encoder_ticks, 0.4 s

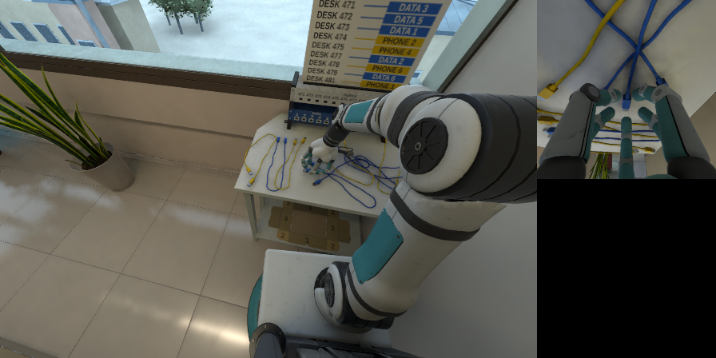R joints 0 10 116 16 55 -137, 512 54 33, 0 22 -97, -60 78 18, 38, tips 0 -27 146, 26 -8 147, 16 22 147, -16 22 146, -26 -8 146. Torso joints 479. Base. Camera 14 194 616, 58 5 -81, 9 -100 0
2053,2165,3367,2230,2672,494,38,0,-27,146,26,-8,147,16,22,147,-16,22,146,-26,-8,146,479,0,0,2048

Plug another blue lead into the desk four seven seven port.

2052,2137,3345,2221,2722,510,39,0,-26,146,25,-8,147,16,23,147,-16,22,146,-26,-8,146,479,0,0,2048
